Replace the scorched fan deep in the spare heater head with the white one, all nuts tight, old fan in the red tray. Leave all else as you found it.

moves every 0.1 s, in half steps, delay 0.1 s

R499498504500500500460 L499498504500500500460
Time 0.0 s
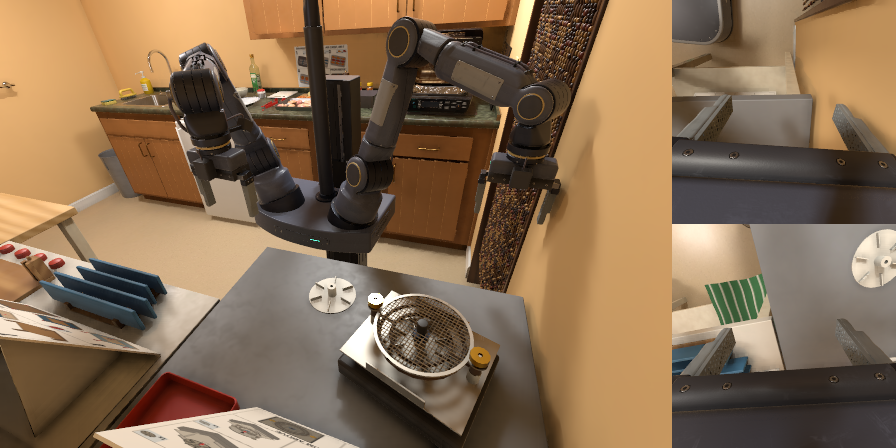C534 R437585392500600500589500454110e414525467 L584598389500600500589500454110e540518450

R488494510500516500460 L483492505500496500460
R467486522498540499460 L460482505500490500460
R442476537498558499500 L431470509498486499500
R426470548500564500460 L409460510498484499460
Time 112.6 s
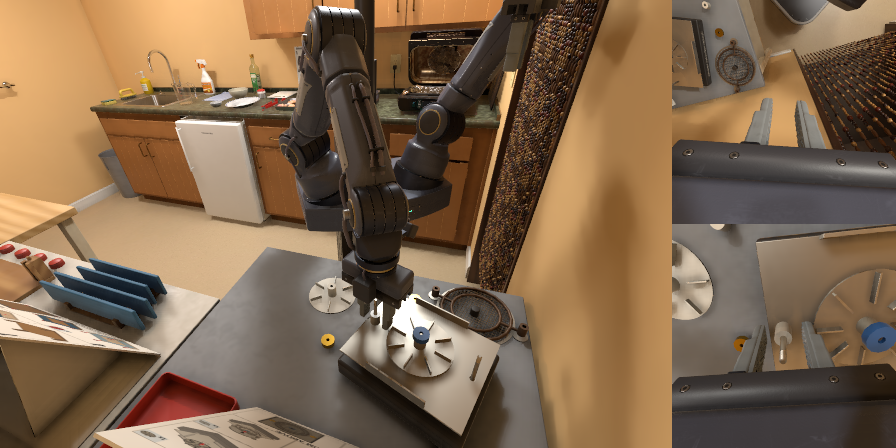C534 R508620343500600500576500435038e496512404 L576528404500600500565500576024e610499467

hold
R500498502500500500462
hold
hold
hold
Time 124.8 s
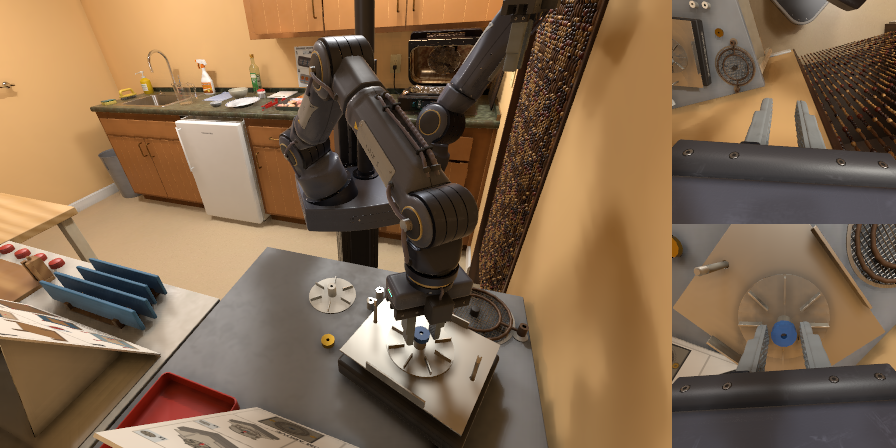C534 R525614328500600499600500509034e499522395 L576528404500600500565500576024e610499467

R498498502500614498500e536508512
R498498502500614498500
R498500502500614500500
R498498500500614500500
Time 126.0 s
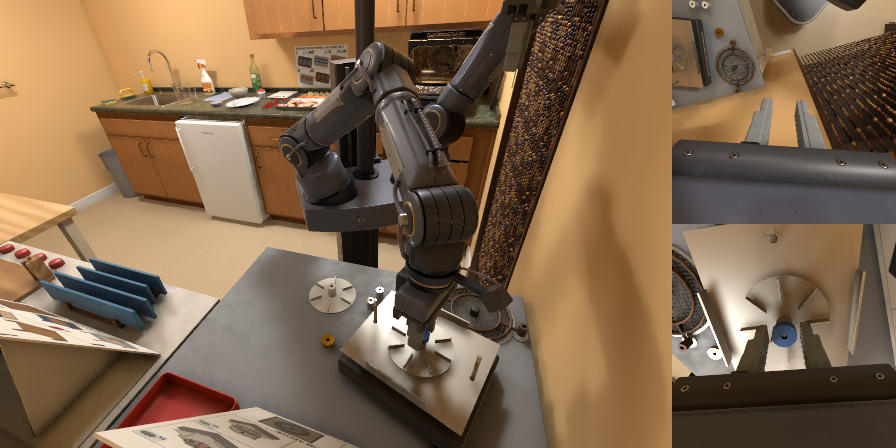C534 R525614328500600500426500433034e517527402 L576528404500600500565500576024e610499467

R498498502500536500500
hold
R498498502
R498498500500500500466
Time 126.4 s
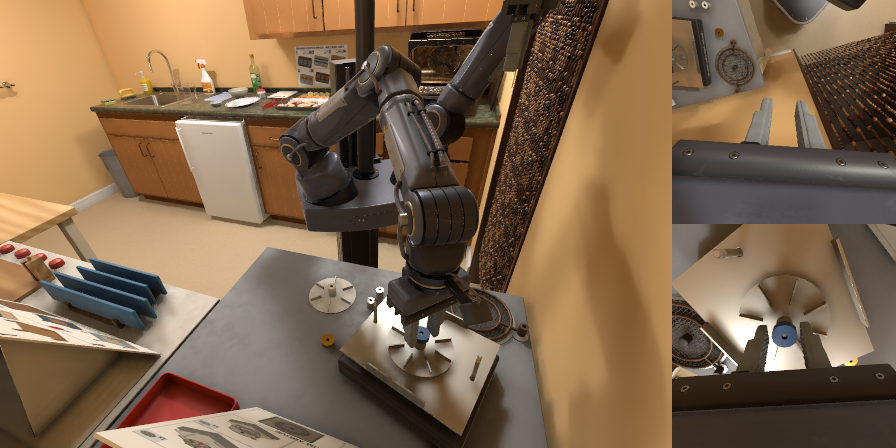C534 R525614329500600500408500460034e519529402 L576528404500600500565500576024e610499467

hold
R498500502
hold
hold
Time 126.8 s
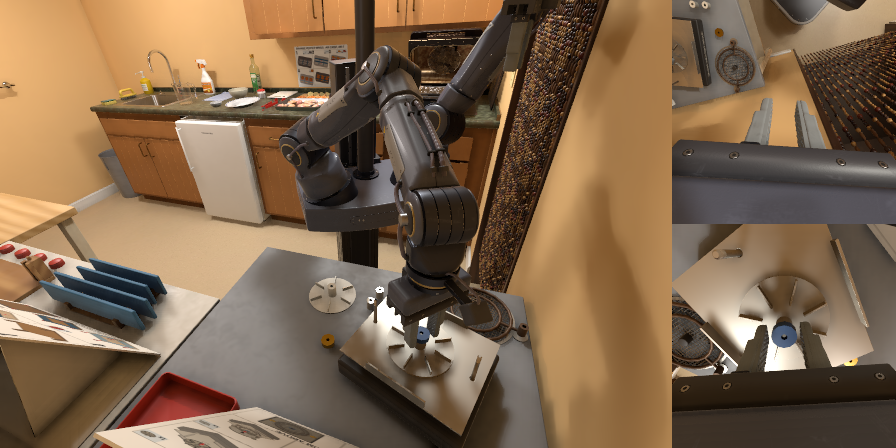C534 R525614328500600500408500460027e519529402 L576528404500600500565500576024e610499467

hold
R498498502498480498500
R498498502498446498500e494494497
R498498502500414500500
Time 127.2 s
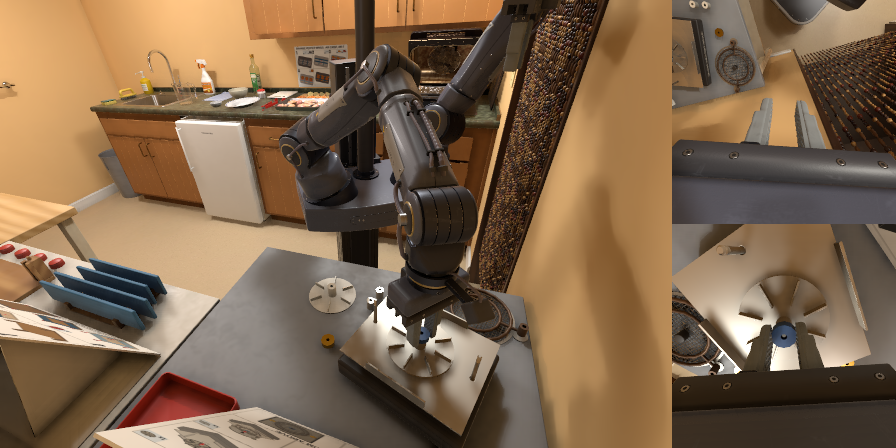C534 R524614328500600499413500451024e519528402 L576528404500600500565500576024e610499467

R498498502500396500500
R498498502500388500500
R498498502500386500500
R498498502500384500500
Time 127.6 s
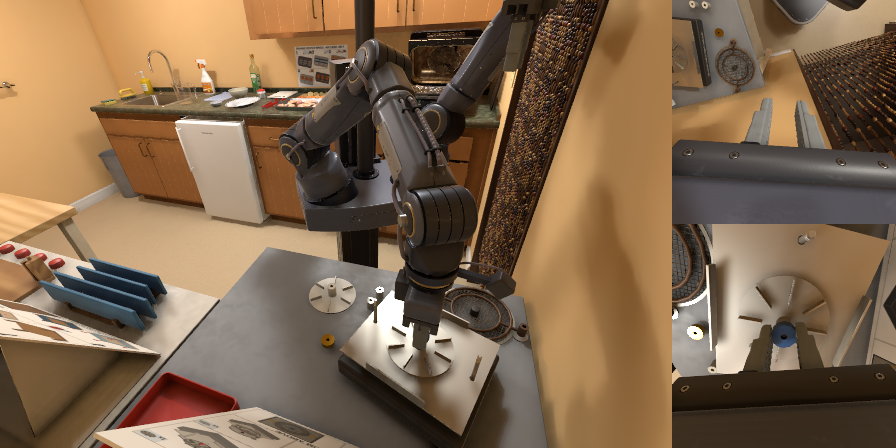C534 R525614328500600500469500405024e515526401 L576528404500600500565500576024e610499468

R498498502500384500500
R498498502500384500500
R498498500498386500500
R498498500498388500500e479496490
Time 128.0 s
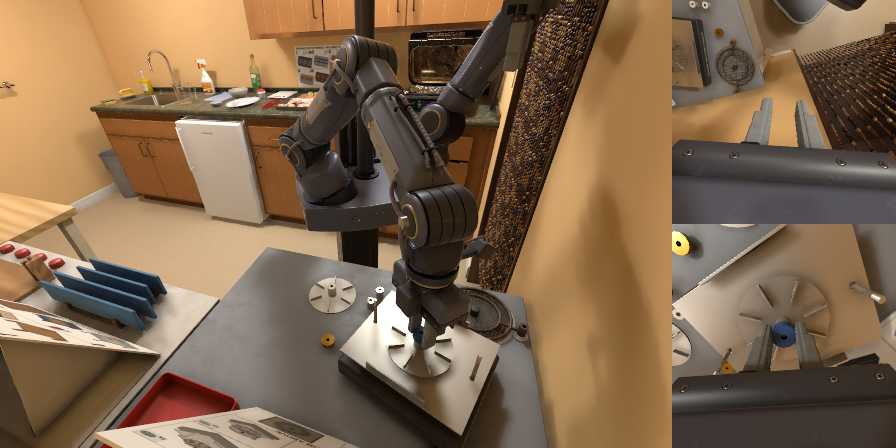C534 R525614329500600500551500414024e508523399 L576528404500600500565500576024e610499468

R498498500498386500500
R498498500498386500500
R498498500498386500500
R498498500498384500500
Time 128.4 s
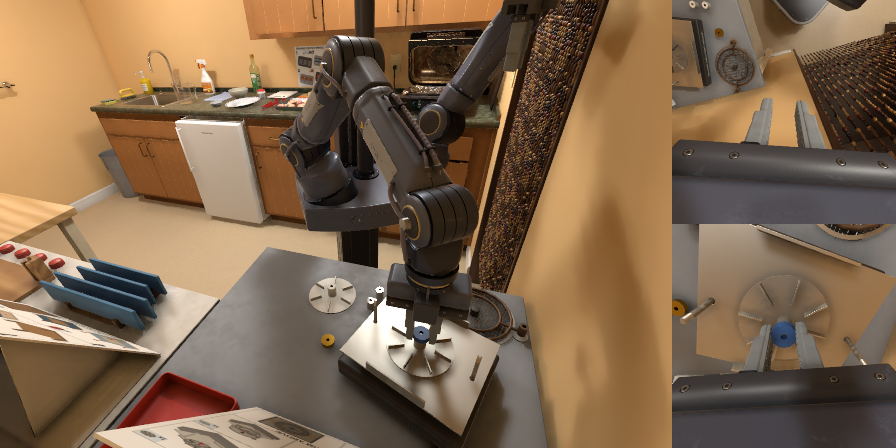C534 R524614329500600500598500480024e503522397 L576528404500600500565500576024e610499467

R498498500498386500500
R500498500498386500500
R500498500500386500500
R500498500500388500500
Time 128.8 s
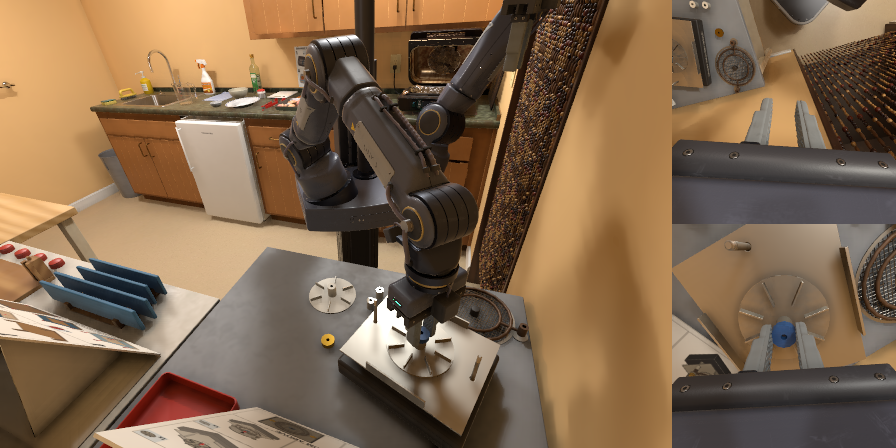C534 R524614329500600500581500559024e496522394 L576528404500600500565500576024e610499467

R500498500498386500500
R500498500498386500500
R500498500498384500500
R500498502498386500500
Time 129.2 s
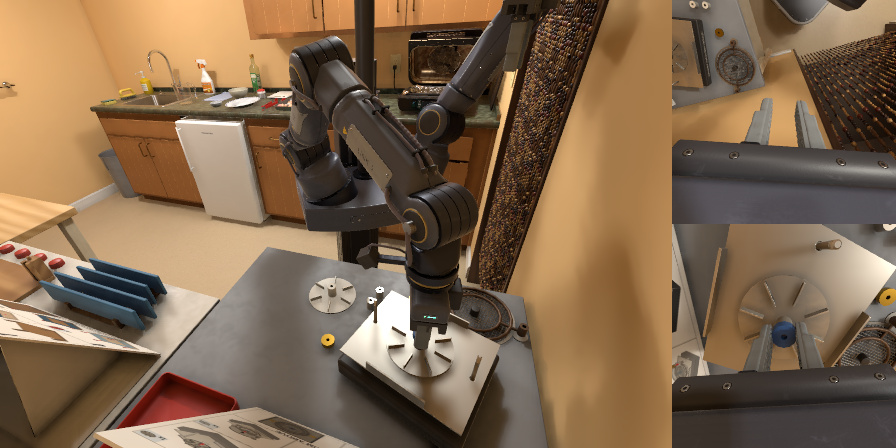C534 R524614329500600500511500599024e490522391 L576528404500600500565500576024e610499467

R500498502498384500500e481506490
R500498502500392500500
R500498502500400500500
R500498502500428500500
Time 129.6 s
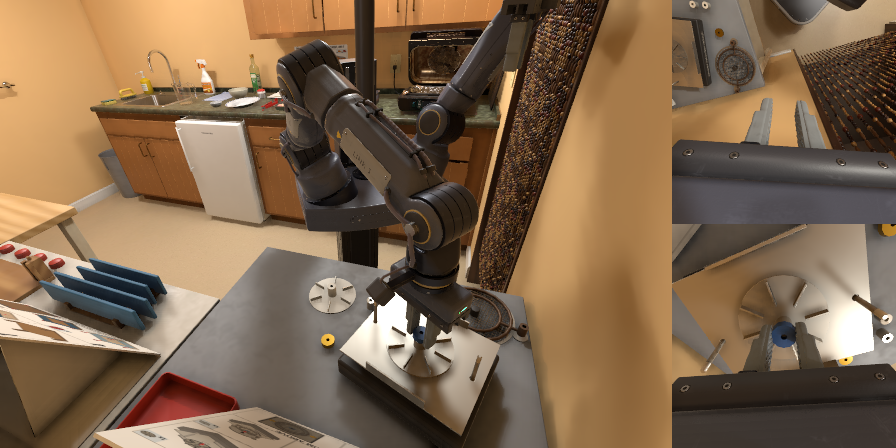C534 R524614328500600500436500577024e486524389 L576528404500600500565500576024e610499467

R500498502500464500500
hold
hold
R500498502500500500510
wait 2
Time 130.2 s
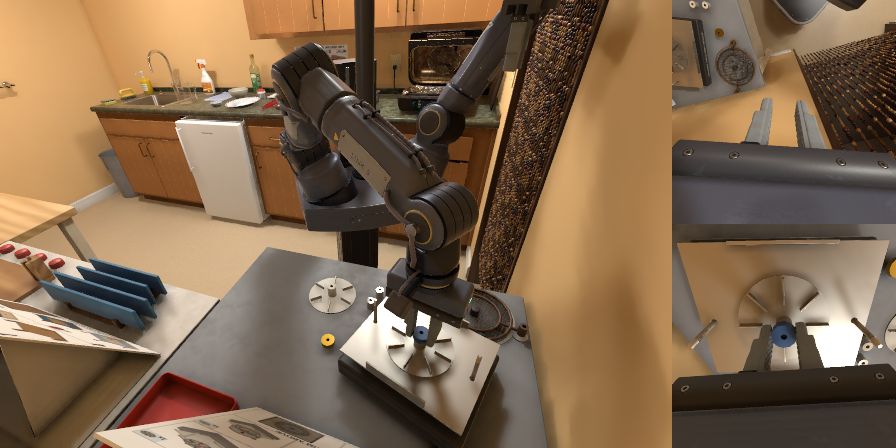C534 R524614328500600500419500559024e484525388 L576528404500600500565500576024e610499468

hold
hold
hold
R498500502500508500500
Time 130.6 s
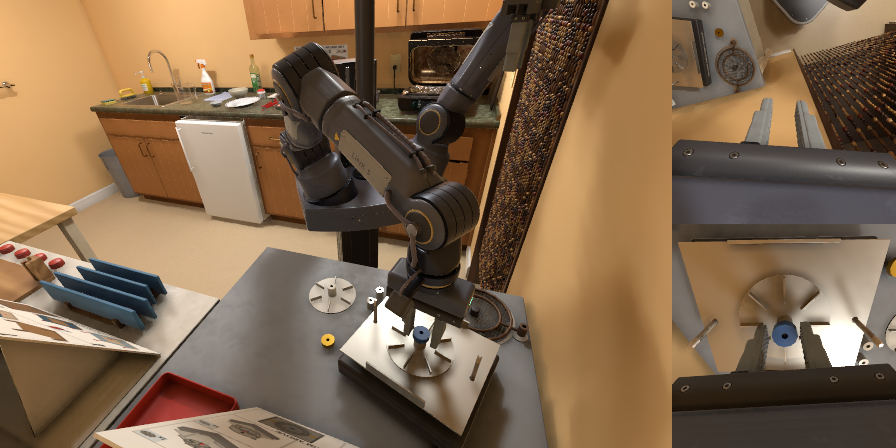C534 R525614328500600500419500559034e484525388 L576528404500600500565500576024e610499468

R498500502500536500500
R498498502500570498500
R498498502498598500500
R498498502500610500500
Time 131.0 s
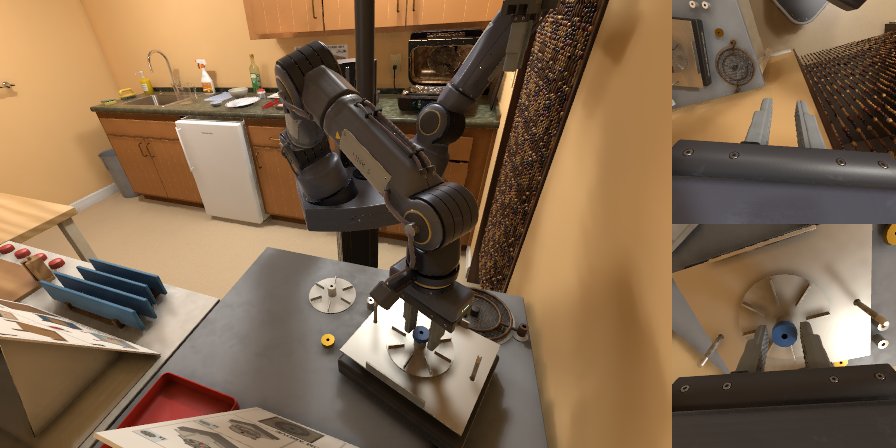C534 R525614328501600500443500582034e485524389 L576528404500600500565500576024e610499468

R498498502500616500500
R498498500500614500500
R498498502500614500500
R500498502500616498500e534498512
